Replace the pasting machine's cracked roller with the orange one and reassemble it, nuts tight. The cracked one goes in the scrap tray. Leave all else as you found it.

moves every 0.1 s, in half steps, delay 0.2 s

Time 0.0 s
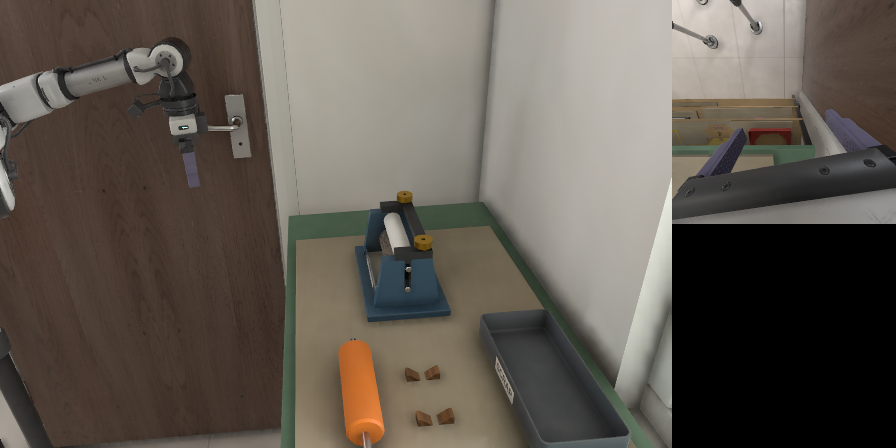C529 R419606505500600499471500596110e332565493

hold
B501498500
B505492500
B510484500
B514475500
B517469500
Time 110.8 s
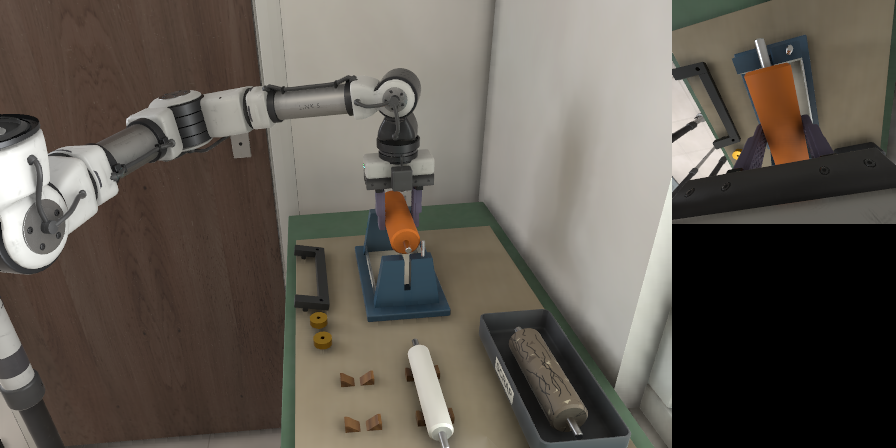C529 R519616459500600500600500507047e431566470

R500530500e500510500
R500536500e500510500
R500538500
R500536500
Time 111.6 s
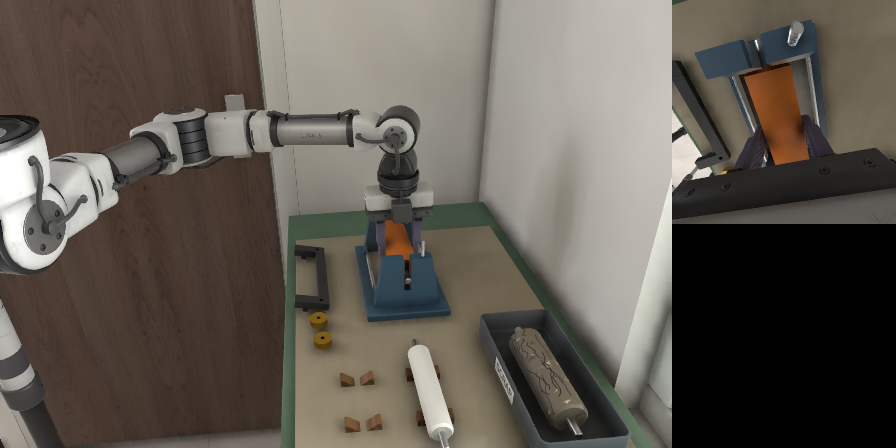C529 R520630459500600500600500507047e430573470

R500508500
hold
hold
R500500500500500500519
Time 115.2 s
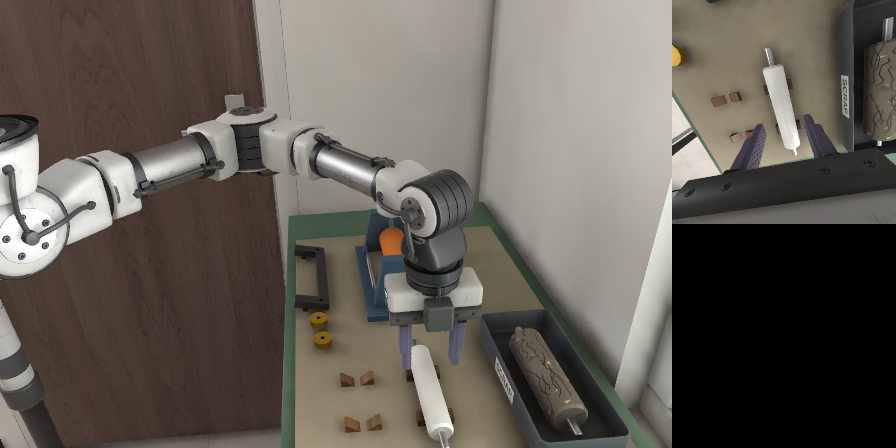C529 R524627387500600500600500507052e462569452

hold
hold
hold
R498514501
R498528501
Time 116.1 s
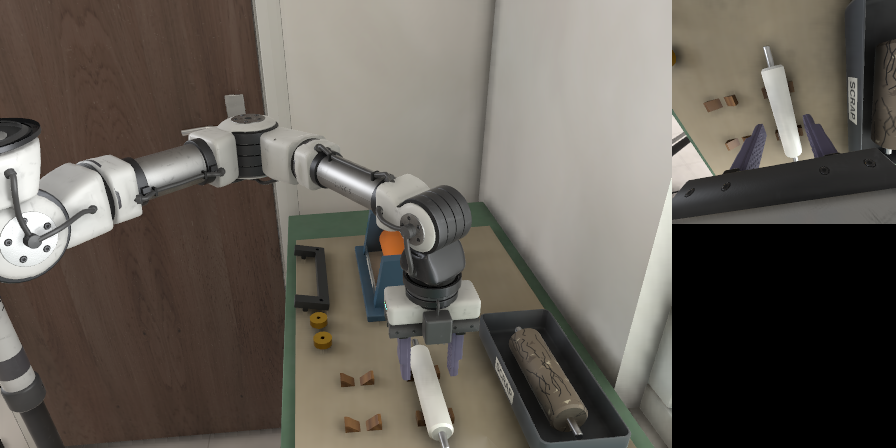C529 R523633387500600500600500507052e461572452

R498532501e498510501
R500526500
R500514500
hold
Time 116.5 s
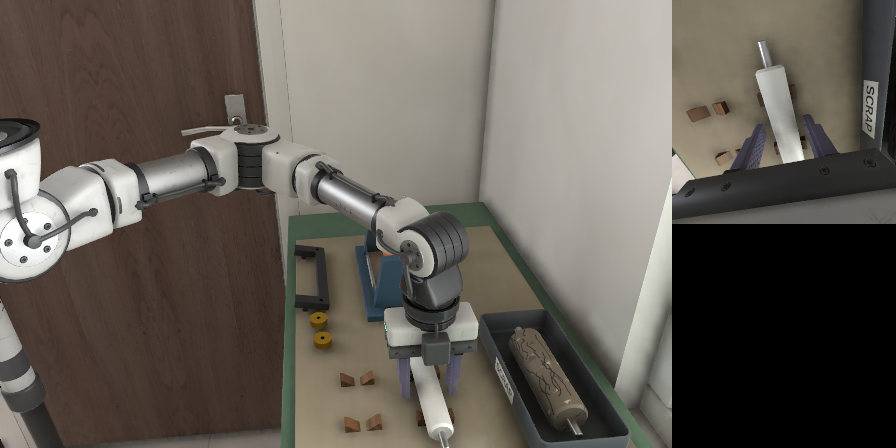C529 R523641388500600500600500507052e461576452

hold
R500500500498500501468
hold
hold
hold
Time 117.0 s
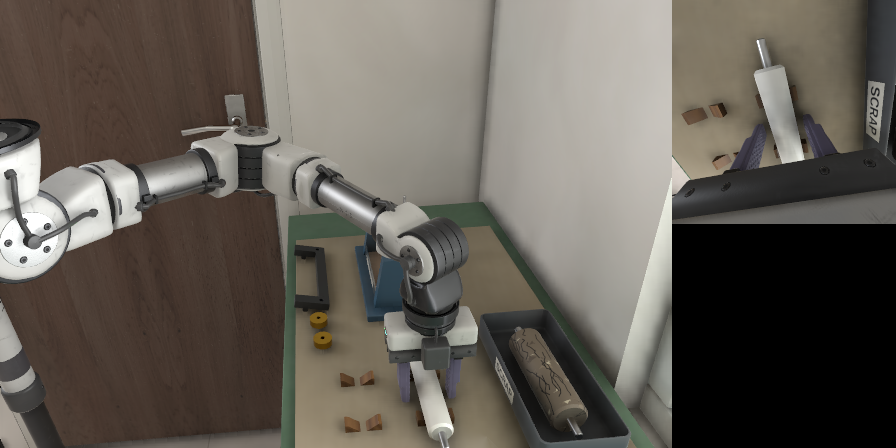C529 R524642388500600500600500507052e461577452

hold
hold
hold
hold
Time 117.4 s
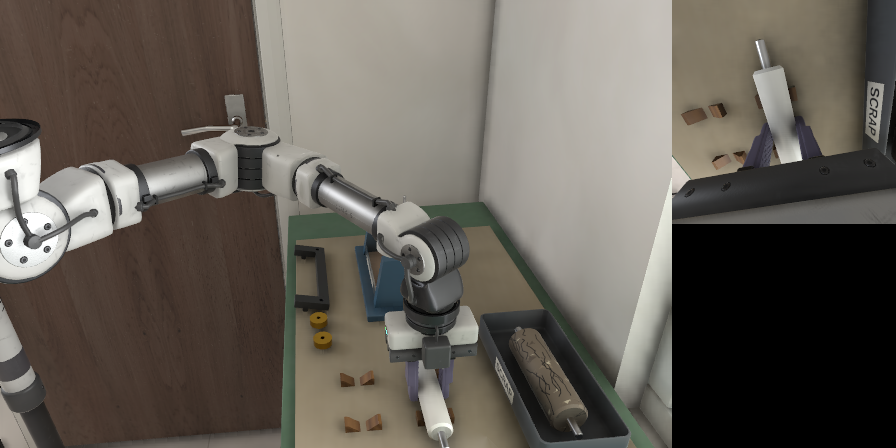C529 R524642388500600500600500507031e461577452

R499482498
R499458498
R500428500
R501404502
R500394504
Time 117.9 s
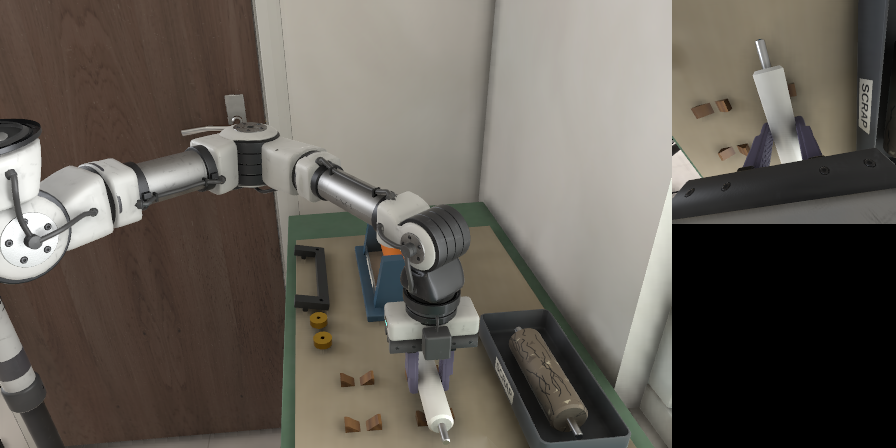C529 R524636387500600500600500507031e461576452

R498394512e493436505
R498404538
R497420566
R496452590
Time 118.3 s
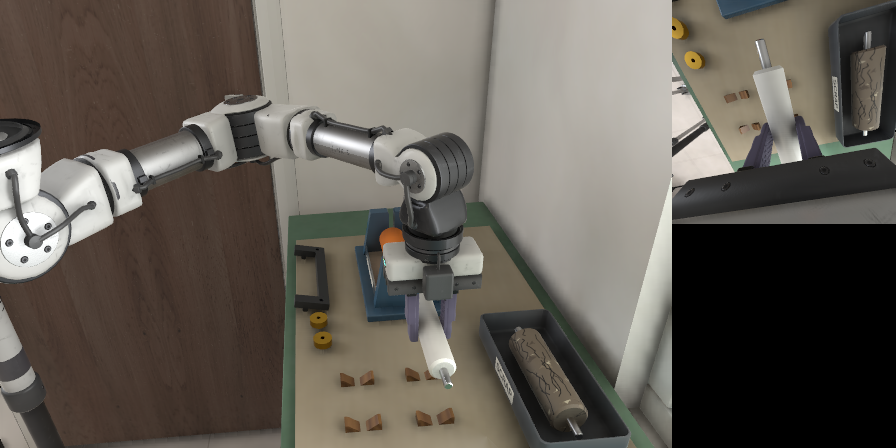C529 R523614390500600500600500506031e461565453

R495478604e444494538
R494492608502500499500e441496537
R495498610e446498531
R495500610e448504527
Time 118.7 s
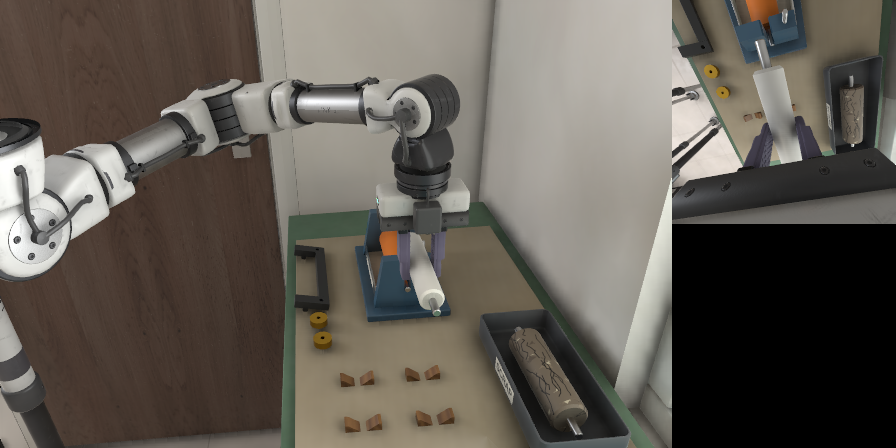C529 R522605410500600499600500507031e451560460

R496500612e451504524
R496498612e456502520
R493500611e459502517
R493500606e467504514
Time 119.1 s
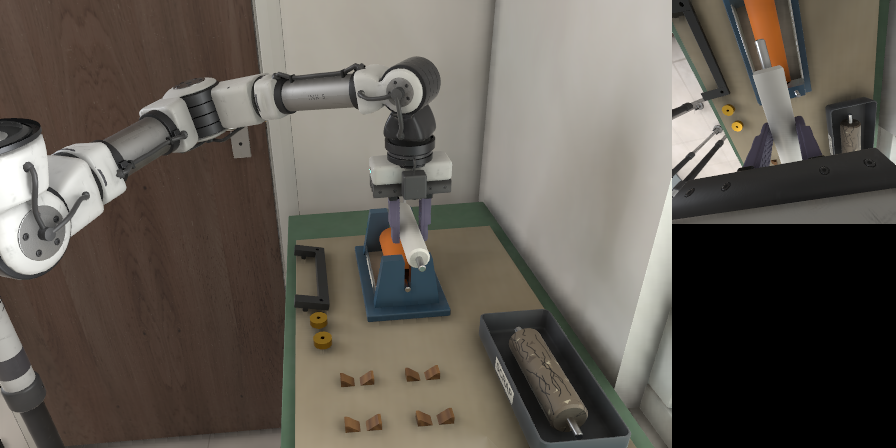C529 R521605434500600500600500506031e439561466

R496504597e476506510
R498520570e483510507
R498538542e487516505
R499540518
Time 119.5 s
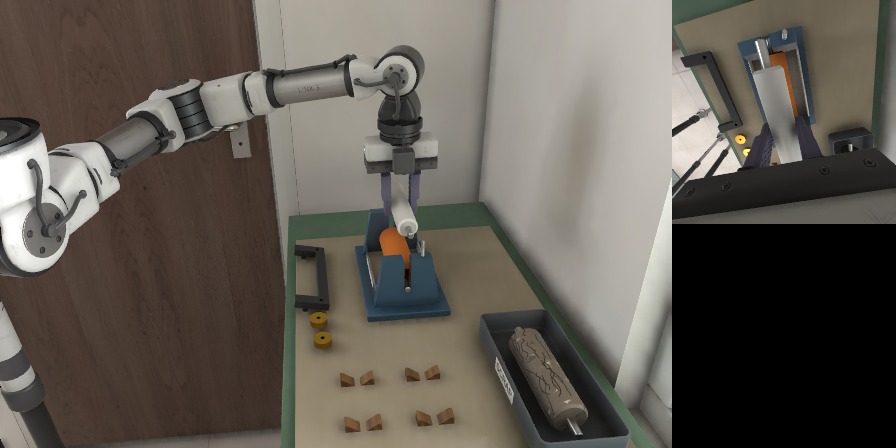C529 R519606455500600499600500507031e432562469

R500536506
R500520500
R499506498
hold
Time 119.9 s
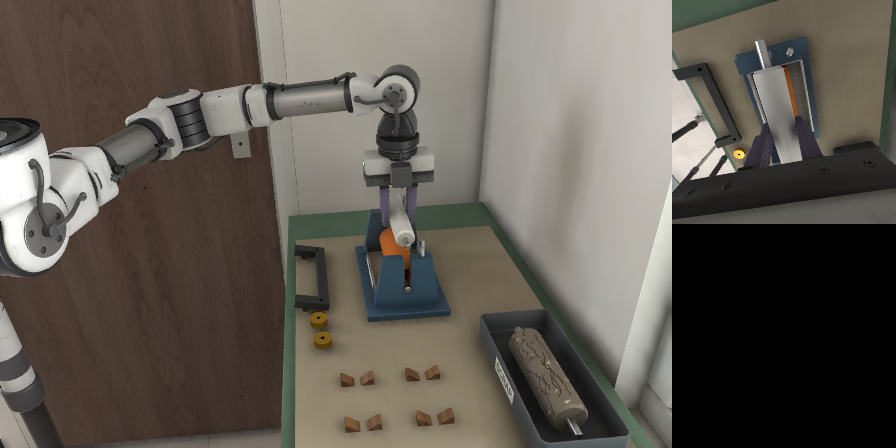C529 R519614459500600500600500507031e431566470

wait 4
R500508500
R503518501
R503524501
R500526500
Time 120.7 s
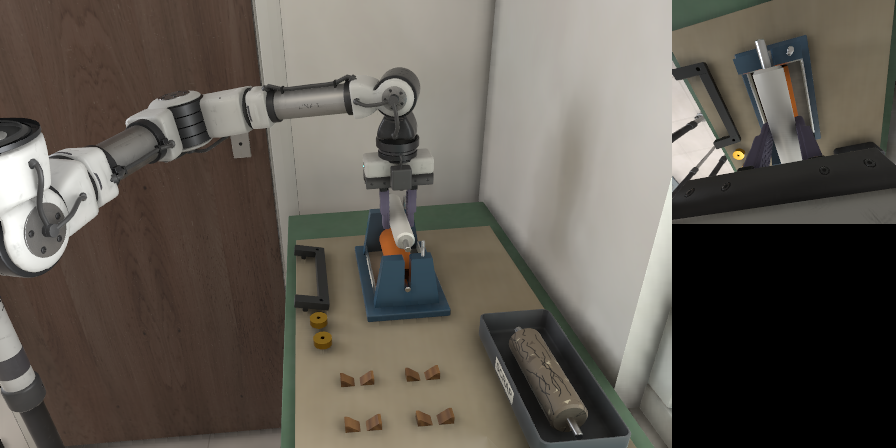C529 R519615459500600500600500507031e430566470

R500526500
R500524500
R500522500
R500518500
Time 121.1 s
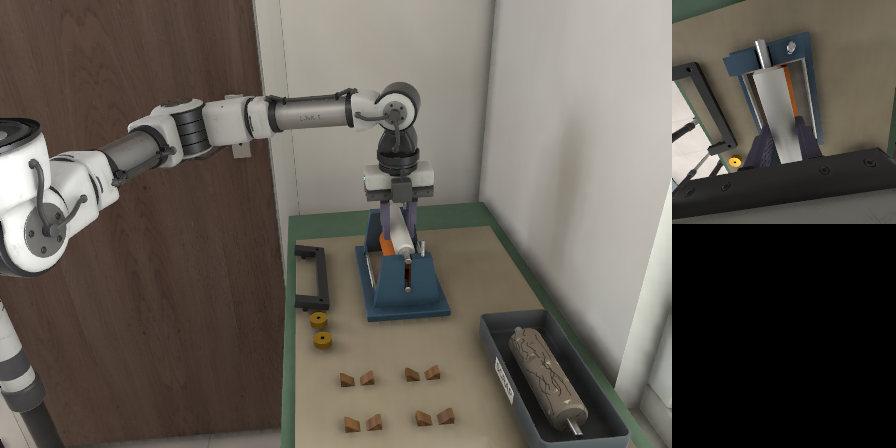C529 R520621459500600500600500507031e430570470

R500508500
hold
hold
R500500500
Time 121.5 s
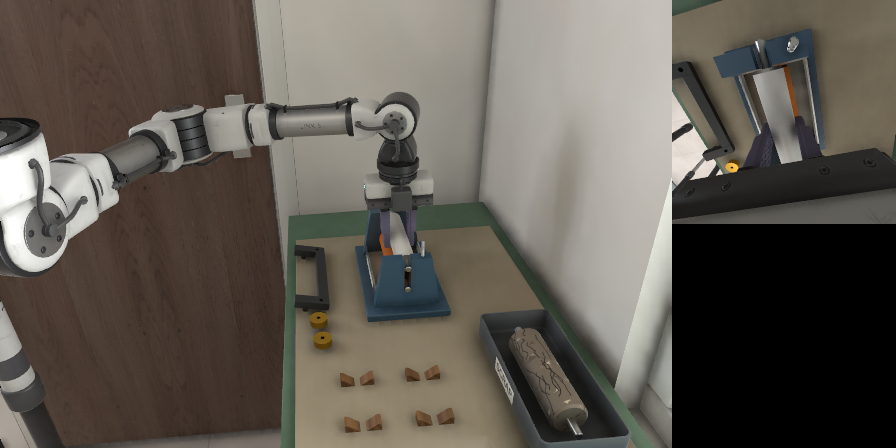C529 R520624459500600499600500507031e430572470

hold
hold
hold
R500500500500500500519
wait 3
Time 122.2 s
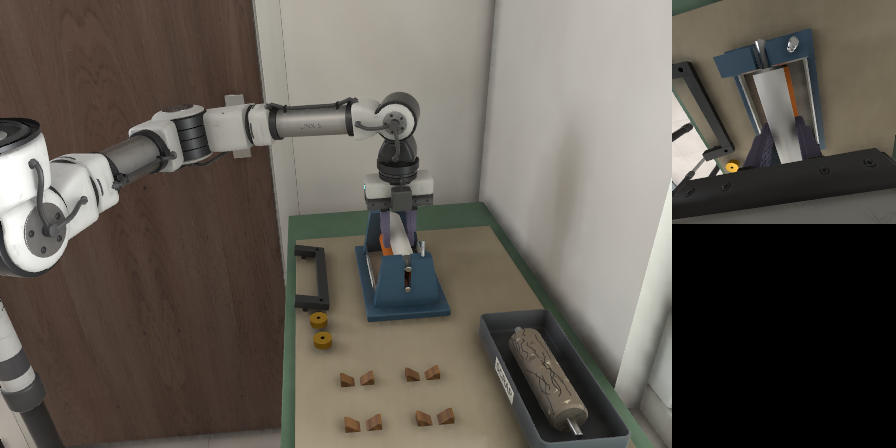C529 R520624459500600499600500507031e430572470

hold
R500486500
R498468501502500499490
R486450502
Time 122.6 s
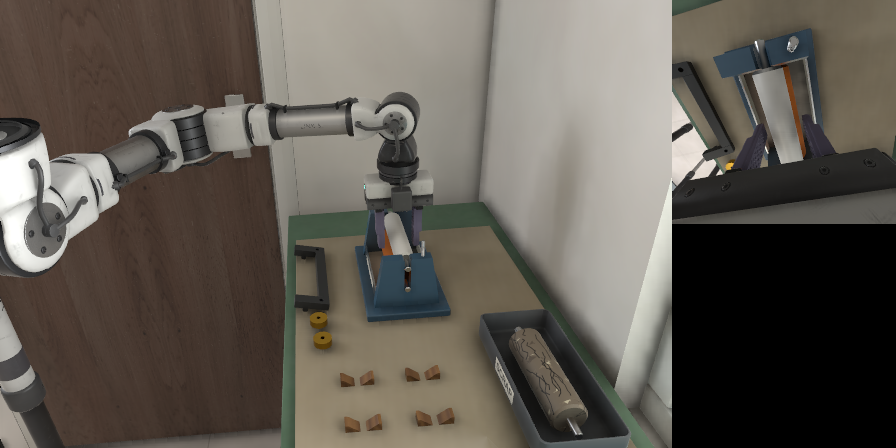C529 R519624459500600499600500507050e430572470

R467440503
R436456507e440480516
R408482507e417494519
R395508508500500504500e407508516
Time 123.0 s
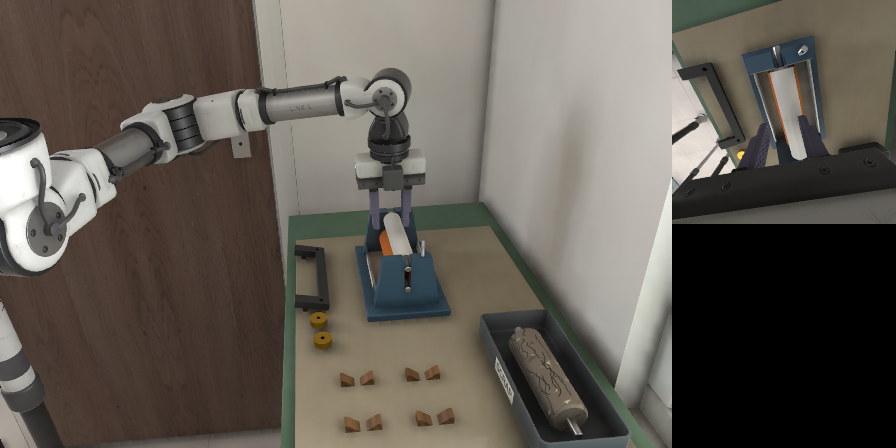C529 R515613459501600500600499507040e427568471

R395524508497500510500e416512510
R418546505497500520500e450506505
R445566503498500527500
R471562503498500527500
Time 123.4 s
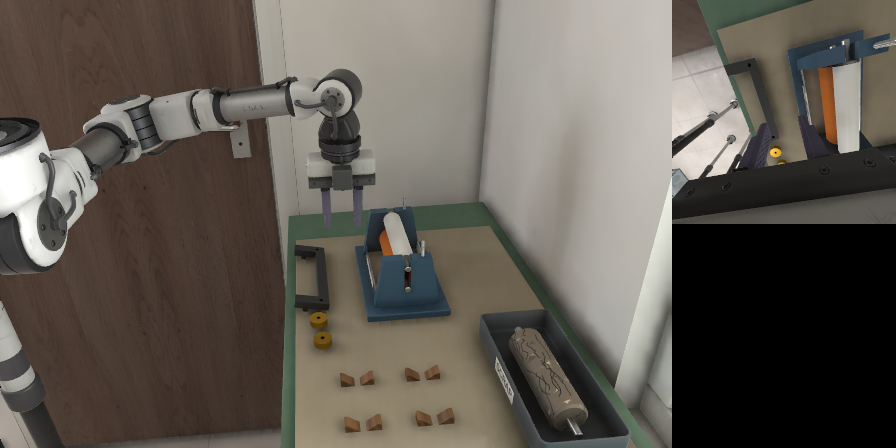C529 R493615461496600500600504507040e408568474

R488544503499498520500
R496522502500498511500
hold
R499502498
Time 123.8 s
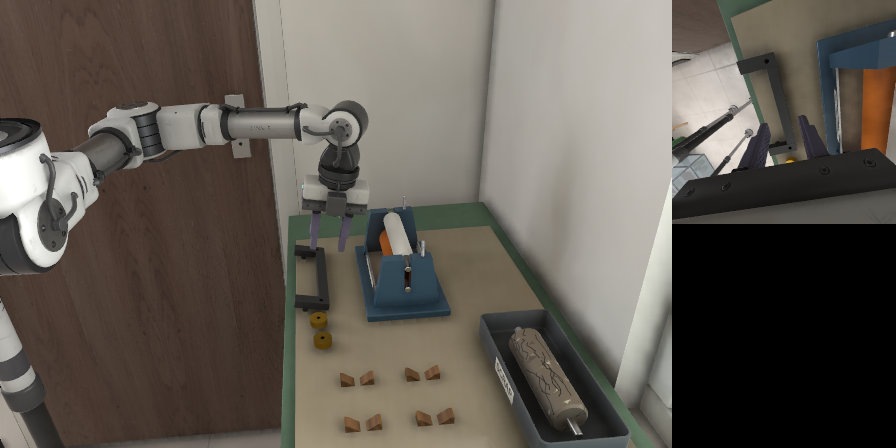C529 R487627461480598499598520507040e409571474

hold
hold
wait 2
R498514501500500500494e496472502
R494528500e496478500
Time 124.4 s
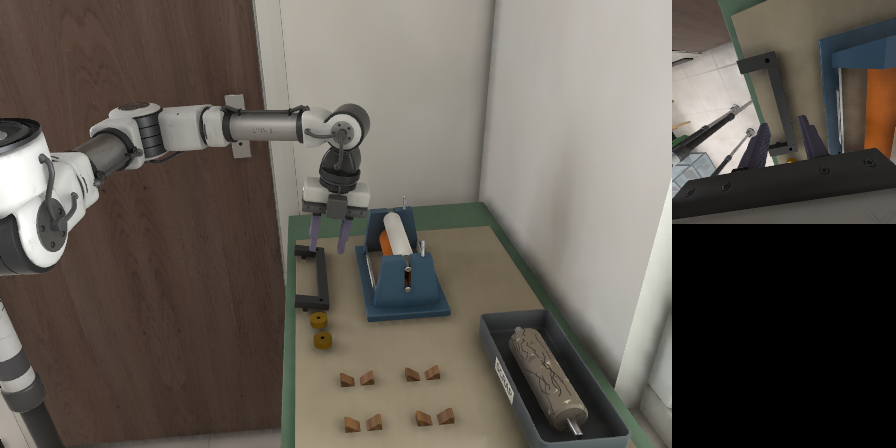C529 R487627461479598499597521507040e410571474

R490538502
R489546500
R491540499
R493534499
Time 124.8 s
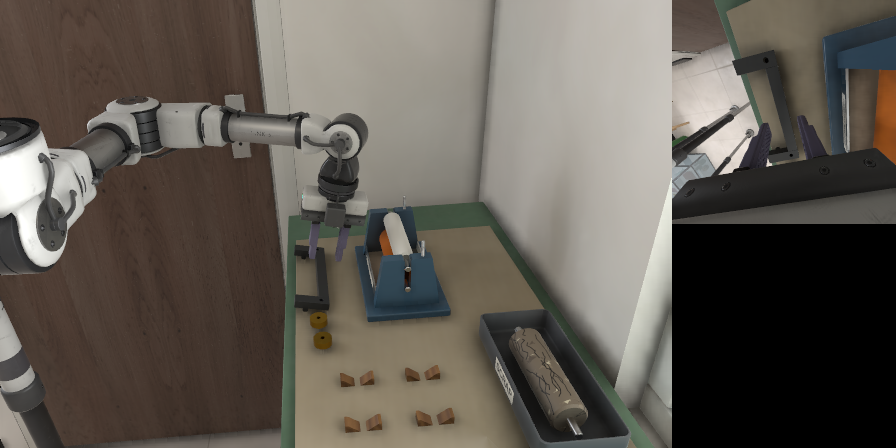C529 R486632461479598499597521507034e409569474

R494528500
R494522500
R496512502
R500504500500502500500
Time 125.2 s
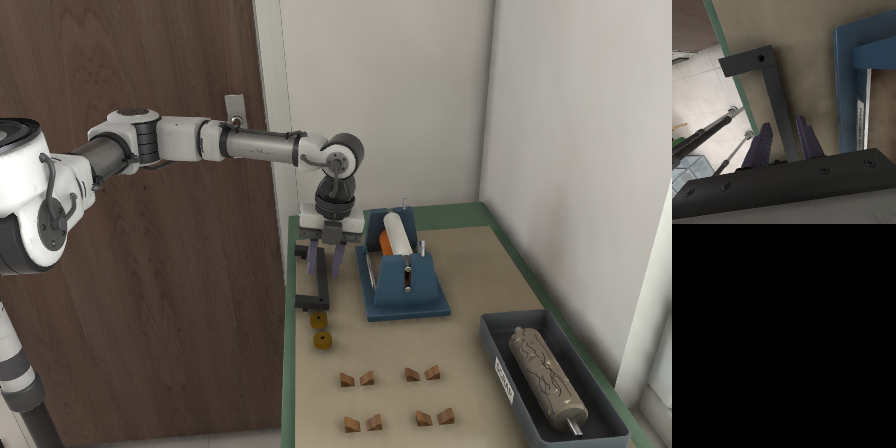C529 R484640461479598499597521507034e408574474

hold
R500500500500500500466
R500500500
hold
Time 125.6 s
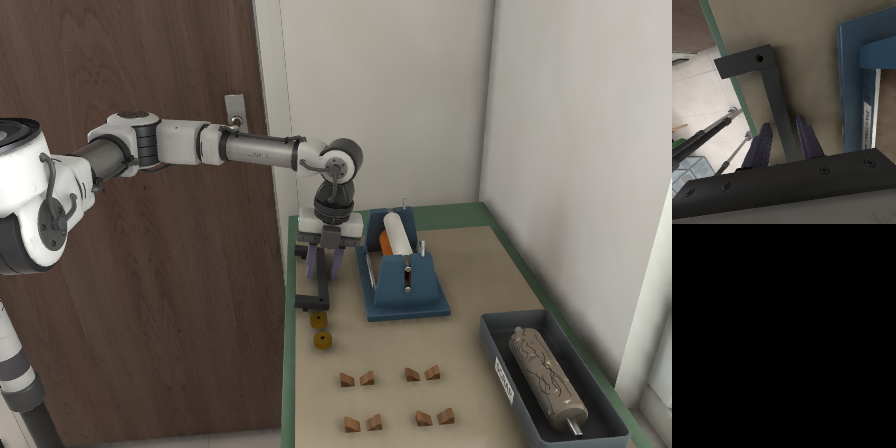C529 R484642461479598499598521507034e407575474

hold
hold
hold
hold
hold
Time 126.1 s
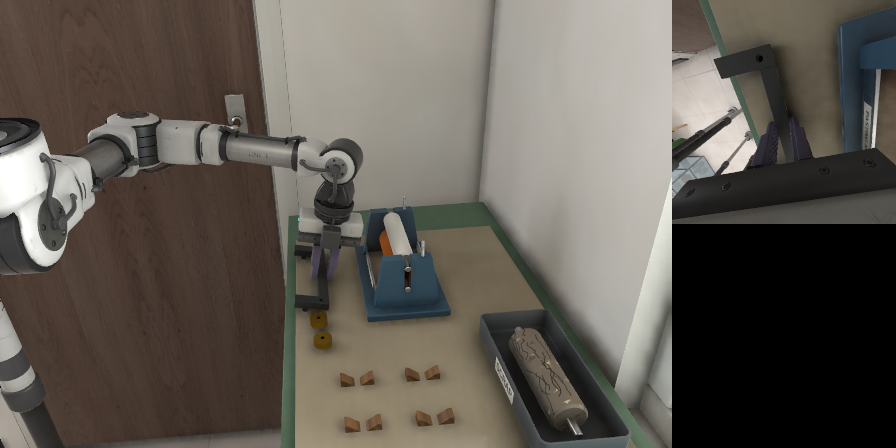C529 R484642461479598499598521507017e407575474

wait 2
R500484500
R500464500e496480502
R500440500500500494500e490464502
R502420499499500487500
R504406498500500485500
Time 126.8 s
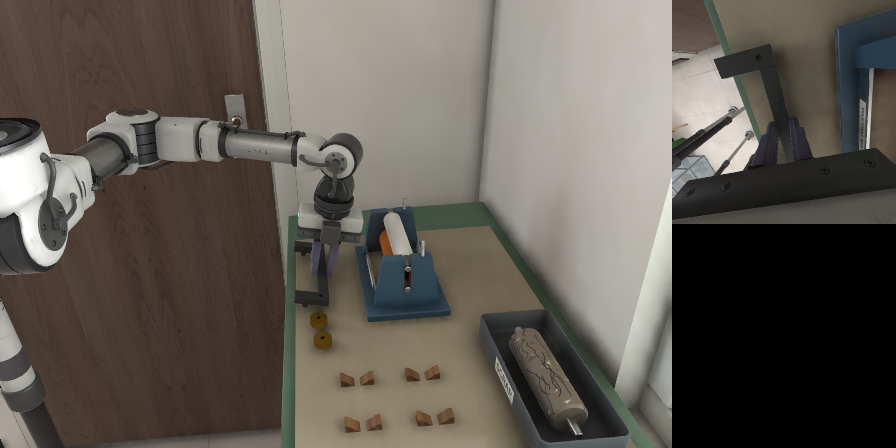C529 R484638461479598499598521507017e407573474

R508402499501500482500
R521406498501500482500e488460498
R536414498500500485500
R564434498500500489500
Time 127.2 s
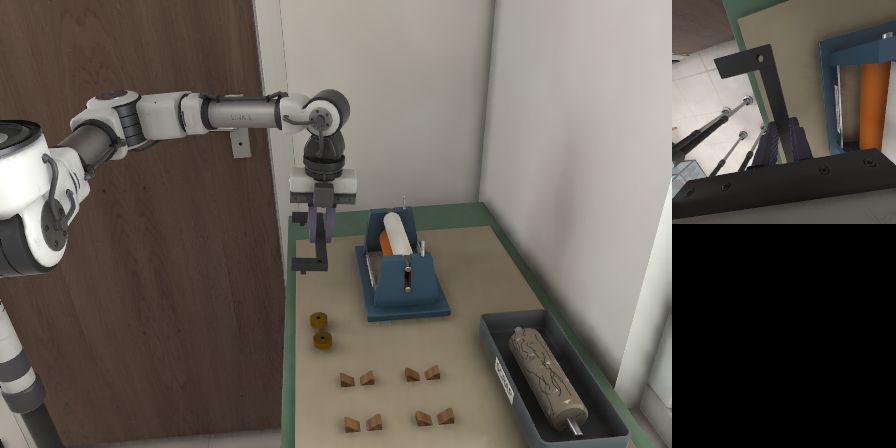C529 R485619461491600500599509507017e401565474

R585460496501500491500
R597480495e587486491
R599492494e591484485
R599498494e593492480
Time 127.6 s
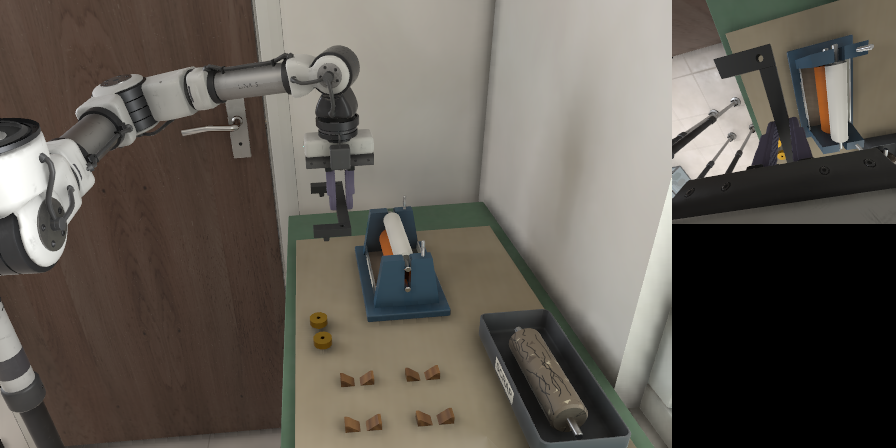C529 R498605461499600500600501507017e410559473

R595502496e592500476
R578504496e573500477
R559508498e555502480
R534514499e528506489
